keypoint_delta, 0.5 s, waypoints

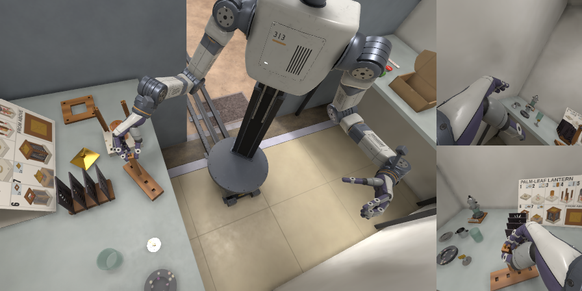R -204 643 332, 19 73 -65, -96 0 -28, 13, tips 16 33 124, 21 61 126, 4 62 125, -13 55 122, -28 57 110. L 505 598 221, -98 19 -6, 2 40 92, 96, tips 15 12 123, 21 -106 124, 4 -106 125, -13 -107 122, -28 -104 102. Base. Camera 855, 10 85 52, 99 -12 0

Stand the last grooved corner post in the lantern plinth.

R492502549393501486417500517t502517494i500489496m500494498r500501500l500501500 L500500500 B500500500
